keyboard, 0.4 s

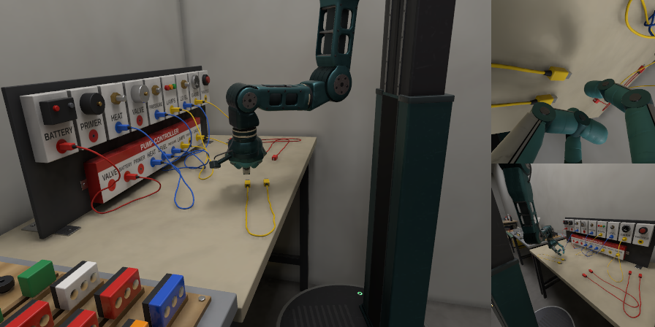R -13 311 939, -1 71 71, 0 -71 71, 33, tips 0 27 114, 21 12 153, -21 12 152. Base. Camera 372, -1 30 95, 100 5 0

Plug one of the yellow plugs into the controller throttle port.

> f35 e1
